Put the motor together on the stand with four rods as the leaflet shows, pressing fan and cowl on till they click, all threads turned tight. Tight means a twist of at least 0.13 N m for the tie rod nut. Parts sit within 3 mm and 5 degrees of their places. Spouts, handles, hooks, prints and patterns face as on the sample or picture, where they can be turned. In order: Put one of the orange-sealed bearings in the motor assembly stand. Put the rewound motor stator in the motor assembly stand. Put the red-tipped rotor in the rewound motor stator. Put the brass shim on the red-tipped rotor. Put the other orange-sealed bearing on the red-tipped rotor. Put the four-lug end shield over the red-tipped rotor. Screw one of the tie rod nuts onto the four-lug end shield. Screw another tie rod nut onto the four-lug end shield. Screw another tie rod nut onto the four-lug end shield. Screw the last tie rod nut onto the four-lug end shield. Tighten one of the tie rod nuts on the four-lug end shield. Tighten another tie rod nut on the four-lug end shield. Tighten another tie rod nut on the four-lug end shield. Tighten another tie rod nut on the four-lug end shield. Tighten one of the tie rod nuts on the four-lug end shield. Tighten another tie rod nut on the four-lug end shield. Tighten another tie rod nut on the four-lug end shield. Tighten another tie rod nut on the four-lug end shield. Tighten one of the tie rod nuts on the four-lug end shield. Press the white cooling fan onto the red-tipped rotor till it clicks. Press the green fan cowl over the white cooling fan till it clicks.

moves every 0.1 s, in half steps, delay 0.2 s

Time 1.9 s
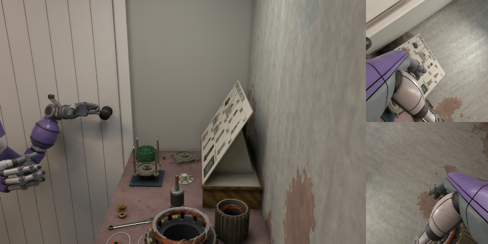C522 R401612456587483547546490412096t515488623i521606624m504606625r487607622e329696446 L390628607541488410410512457096t515512623i521394624m504394625r487393622e314699613

hold
R500496500e503498509 L500496500
R499486501e509492527 L500486500e486484511
R499474501e512480539 L499474501e477468519
R497460500e510468540 L499462501e477456519
R499450499e513458537 L499452499e481450518
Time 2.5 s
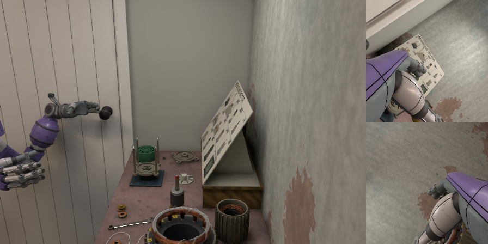C522 R401610456586483547546490412096t515488623i521606624m504606625r487607622e330695449 L390625607541488410410512457096t515512623i521394624m504394625r487393622e313697613

R500442500e519448534 L499442499e485444522
R500446500500500500500e516450529 L500446500499500499500e490446518
R500456500e505458523 L500456500e490454510
R500462500e499462520 L500462500e491458505
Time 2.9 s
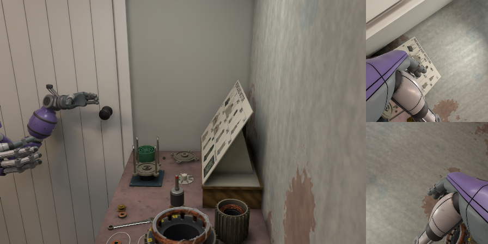C522 R400598456586482547546490412096t515488623i521606624m504606625r487607622e333686456 L390614607541488410410512457096t515512623i521394624m504394625r487393622e309686618

R500458500e501458518 L500456500e493454507
R500456500e501456518 L500456500e493454507
R500454500e502454520 L500456500e493452507
R499454499e499456520 L500456500e494454506
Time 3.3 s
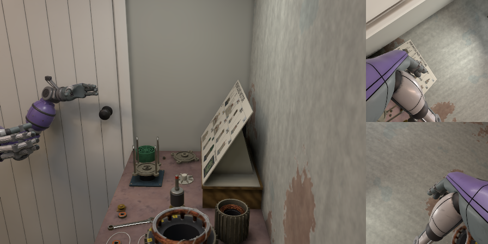C522 R400589456586482547546490412096t515488623i521606624m504606625r487607622e335676461 L390605607541487410410513457096t515512623i521394624m504394625r487393622e307676620

R500456500e498456521 L499456501e494454506
R500458500499500499500e495456521 L500458500e493454504
R500458500e495456524 L500458500e491452505
R500460500e495454524 L500460500e490452504
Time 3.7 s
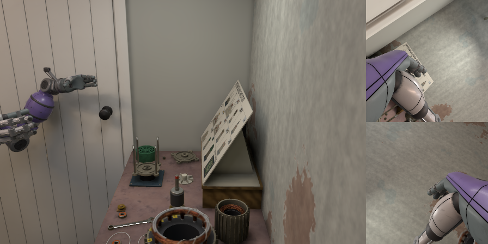C522 R400579456586482547546490412096t515488623i521606624m504606625r487607622e335666465 L390595607541487410410512457096t515512623i521394624m504394625r487393622e305666621

R503468500501500501500e488458525 L500468500e487456501
R503480500e479468528 L503478500501500501500e485462495
R503496500e485484525 L503496500e487478498
R503504500 Le493494501
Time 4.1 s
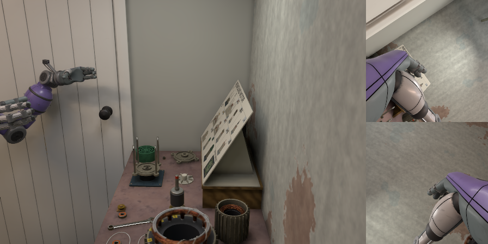C522 R400572456586482547546490412096t515488623i521606624m504606625r487607622e333657470 L390587607541487410410512457096t515512623i521394624m504394625r487393622e303656622

hold
L500494500
hold
L500498500
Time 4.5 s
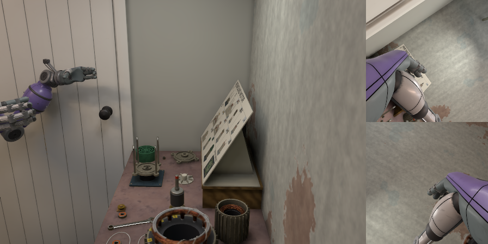C522 R401572456586482547546490412096t515488623i521606624m504606625r487607622e331655473 L390588607541488410410512457096t515512623i521394624m504394625r487393622e301653621

B505499503
B516497509
B529494518
B541491525
B551490530
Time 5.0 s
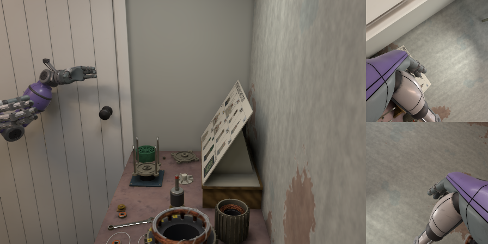C522 R403571457586482548547490412096t515488623i521606624m504606625r487607622e334655473 L391587608542487410411512456096t515512623i521394624m504394625r487393622e303653621

B558489534
B561488536
B562488536
B558489534
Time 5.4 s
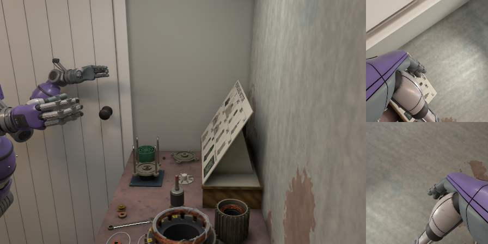C522 R430572463581482555555490417096t515488623i521606624m504606625r487607622e359655474 L405587612550488414415512449096t515512623i521394624m504394625r487393622e315653619

B552490531
R494496503500500500500 B544491527
B532494520
B519496512
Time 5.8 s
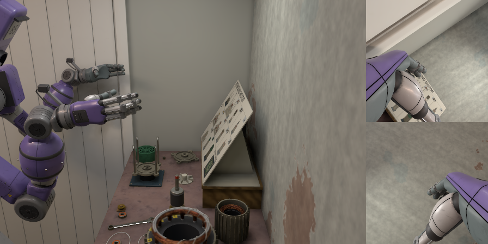C522 R461572474575482564563490423096t515488623i521606624m504606625r487607622e389655478 L420587620559488420421512440096t515512623i521394624m504394625r487393622e330653617

B507498505
hold
hold
hold
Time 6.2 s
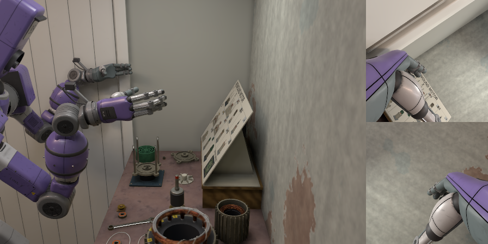C522 R473572480572483567566490426096t515488623i521606624m504606625r487607622e401655480 L426588624562488422423512437096t515512623i521394624m504394625r487393622e336653617

hold
hold
hold
hold
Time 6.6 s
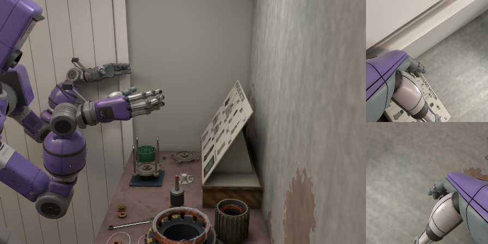C522 R472572480572483567566490426096t515488623i521606624m504606625r487607622e400655480 L425587624562488422423512437096t515512623i521394624m504394625r487393622e335653617

L501500499
L506500494500502500500
L512498489503504500500
L519498479504506499500
L526498470507510499500
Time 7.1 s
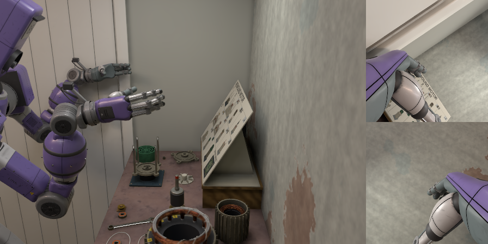C522 R472572480572483567566490426096t515488623i521606624m504606625r487607622e400655480 L426587623561488422423512437096t515512623i521394624m504394625r487393622e336653617

L532498461510512499500
L538496453510514499500
L544496445513516499500
L547496436516518499500
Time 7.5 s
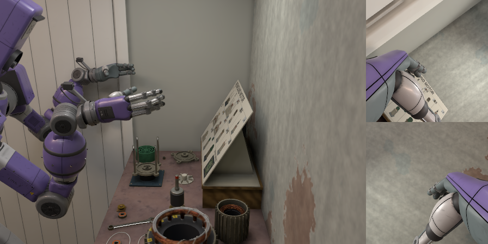C522 R472572480573483567566490426096t515488623i521606624m504606625r487607622e400655480 L431587617556491417419516444096t515512623i521394624m504394625r487393622e340652618

L549498426520520498500
L547500419520520498500
L548500411523522498500e551472507
L546504409528522498500e549466511
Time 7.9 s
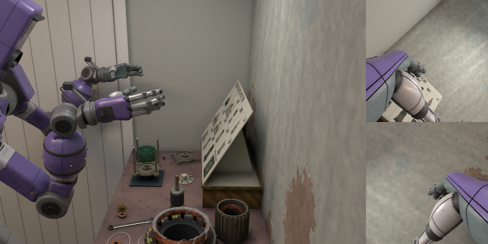C522 R472572480573483567566490426096t515488623i521606624m504606625r487607622e400655480 L440587603544501410413522457096t515512623i521394624m504394625r487393622e349648620

L543508409531522498500e549460511
L538514409531522498500e546458511
L535520409533520497500e545454510
L533528413537520498500e544450511
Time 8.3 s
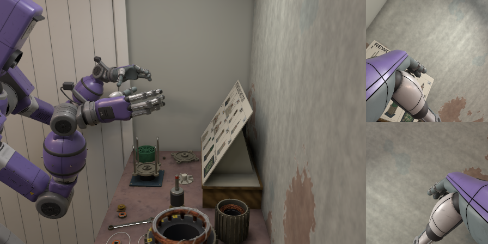C522 R472572480573483567566490426096t515488623i521606624m504606625r487607622e400655480 L450588583529519406407530478096t515512623i521394624m504394625r487393622e360641622

L529534420540520498500e541446511
L524542430541518497500e535444511
L521546444541516497500e531442509
L521552458542514498500e527440511
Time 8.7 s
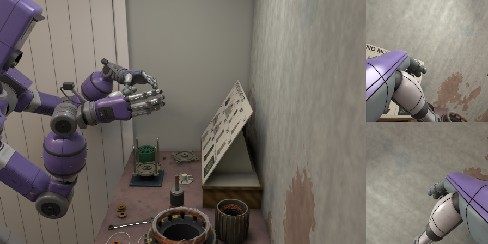C522 R472572480573483567566490426096t515488623i521606624m504606625r487607622e400655480 L456595565514543411406535502096t515512623i521394624m504394625r487393622e370630624

L519558474542512498500e522440509
L516558488542510498500e517442509
L516556502542508498500e514440509
L515558516542508498500e510440507
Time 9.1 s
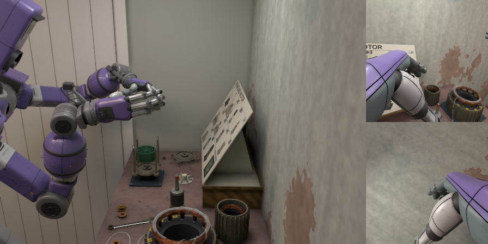C522 R472572480573483567566490426096t515488623i521606624m504606625r487607622e400655480 L460608556506568427408532523096t515512623i521394624m504394625r487393622e376618626

L515556530541506500500e504442507
L513552543538504500500e501446507
L510548551537502501500e498452507
L507540557534502501500e496454507
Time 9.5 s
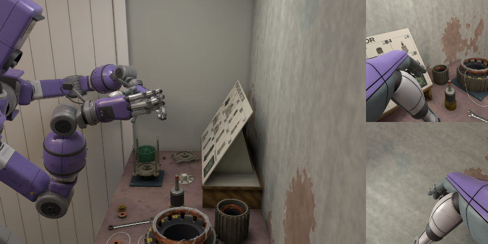C522 R472571480572482567566490426096t515488623i521606624m504606625r487607622e400655480 L464620559503587451410524537096t515512623i521394624m504394625r487393622e378605627

L505536561532500502500e494456506
L503532564530500502500e491462505
L503524564527498502500e489464505
L500520558523498501500e489468505
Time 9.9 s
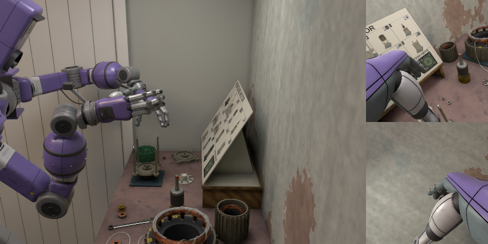C522 R472572480572483567566490426096t515488623i521606624m504606625r487607622e400655480 L465630572502597474411513543096t515512623i521394624m504394625r487393622e377596629

L500516552520498501500e494476503
L499512548517498500500e494482503
L498508538513500502500e496484501
L498504530510500502500e496488501
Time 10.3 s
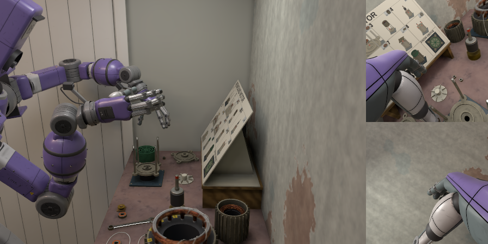C522 R472572480572483567566490426096t515488623i521606624m504606625r487607622e400655480 L465635586501600492410505543096t515512623i521394624m504394625r487393622e375589630

L498504521507498502500e496492501
L500502511e496494501
L500500503503500500500
L500500500
